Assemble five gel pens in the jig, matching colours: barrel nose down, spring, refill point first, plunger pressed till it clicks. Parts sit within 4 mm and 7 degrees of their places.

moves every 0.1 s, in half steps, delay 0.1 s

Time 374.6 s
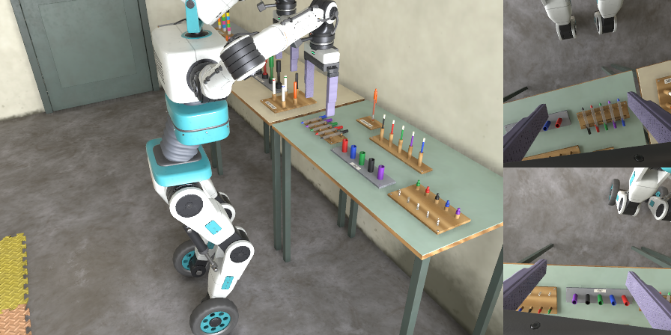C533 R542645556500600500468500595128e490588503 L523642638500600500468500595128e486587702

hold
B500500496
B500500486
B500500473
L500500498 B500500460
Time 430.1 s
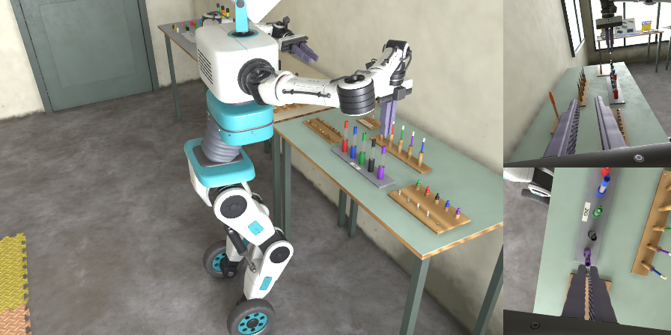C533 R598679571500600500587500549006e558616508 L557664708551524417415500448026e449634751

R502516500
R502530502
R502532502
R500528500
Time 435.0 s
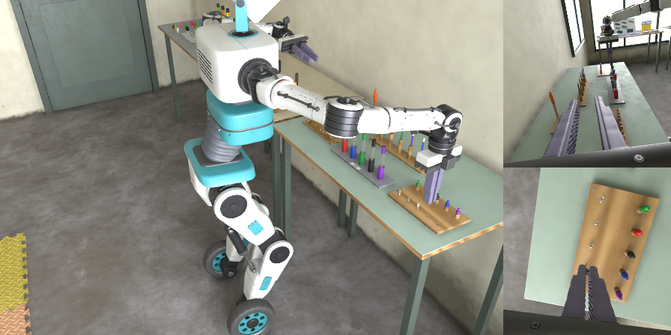C533 R619698521501600500587500548005e548625498 L557664708551524417415500448026e449633751

R465414582
R459434597e508480508
R455450607e518476516
R452464615e522478520
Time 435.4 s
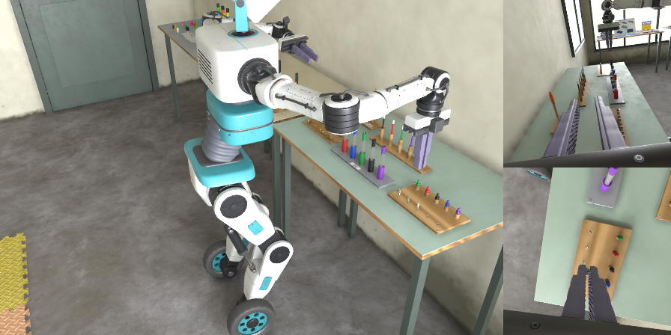C533 R612684538501600499587500548006e549621499 L557664708551524417415500448026e450633751

R452476617502500502500e528480526
R452484617e534482532
R452490617e539476539
R454496613
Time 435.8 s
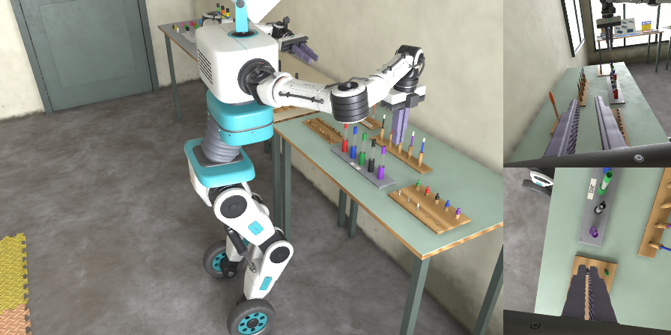C533 R601678564500600499587500548006e556616506 L557664708551524417415500448026e449634751

R461498593
R473500566
R485504538
R494506516
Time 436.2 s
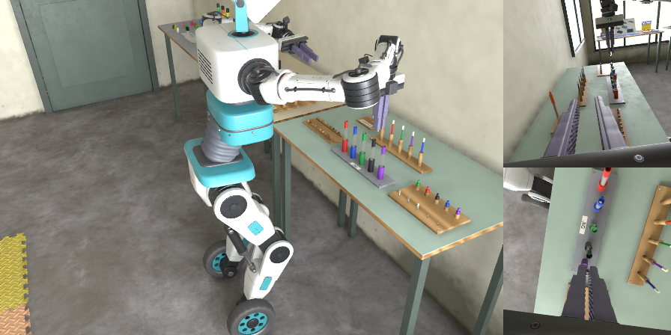C533 R594678581500600499587500548006e563614514 L557664708551524417415500448026e449634751

R498506504
hold
hold
hold
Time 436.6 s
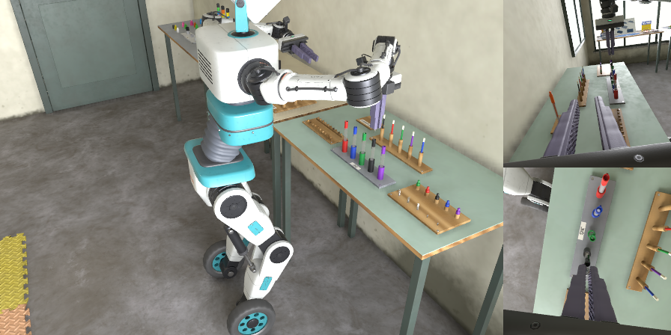C533 R593679583500600500587500548006e563614514 L557664708551524417415500448026e449634751

R502514498
R502528498
R502534500
R500530500
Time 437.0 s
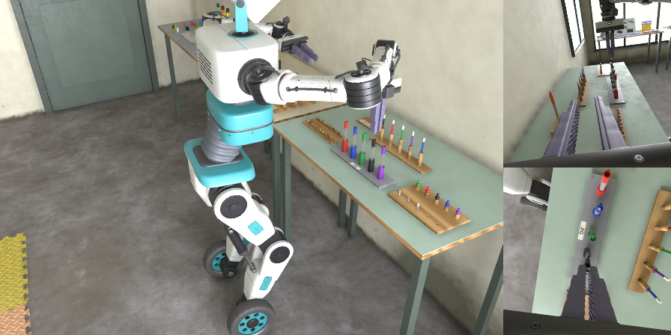C533 R593684582500600500587500548006e563616514 L557664708551524417415500448026e449634751

R498524500
R500518500
R500516500
R500514500
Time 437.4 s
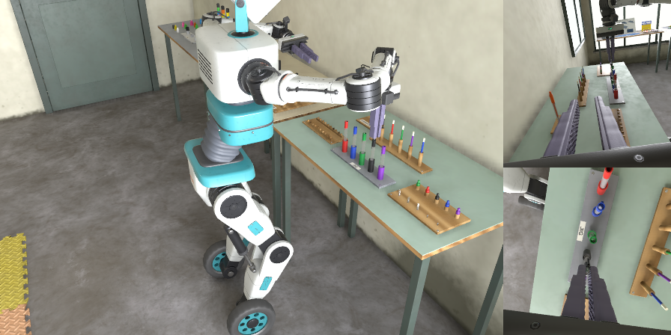C533 R593688582500600500587500548006e563617514 L557664708551524417415500448026e449634751

R500508500
hold
R500500500
hold
R500500500500500500514
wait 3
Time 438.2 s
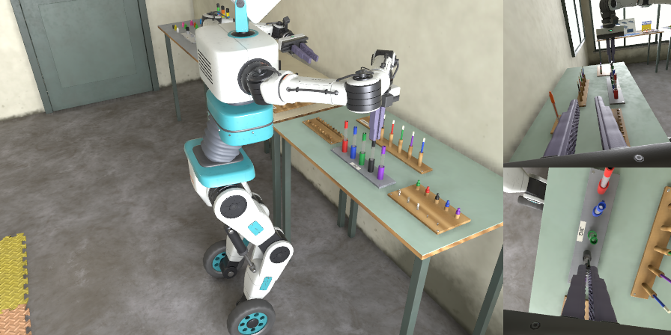C533 R593689582500600500587500548006e563618514 L557664708551524417415500448026e449634751

hold
hold
R502498498
R506482488
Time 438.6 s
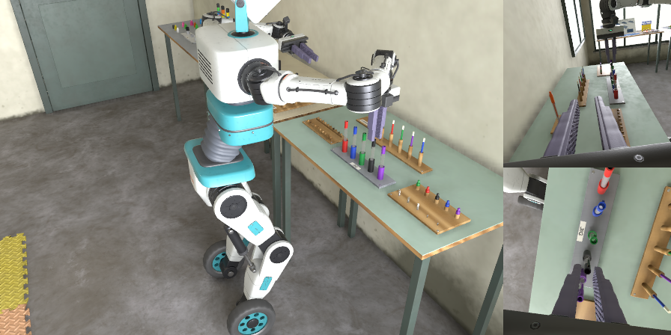C533 R593689582500600500587500549020e563618514 L557664708551524417415500448026e449634751

R512466474
R523470440e472496468
R537482407e459506455
R545494391e455514453
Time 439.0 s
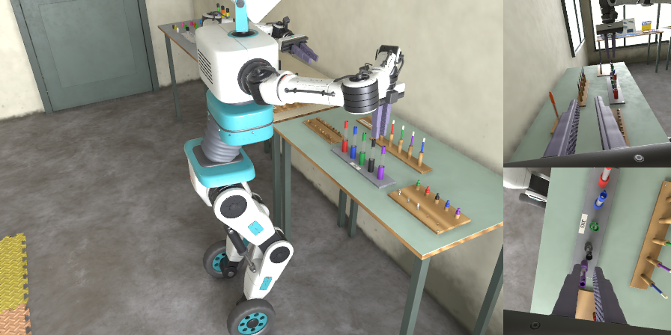C533 R597684573500600500587500548020e557618507 L557664708551524417415500448026e449634751

R546504387
R544516387
R545528391
R543546397
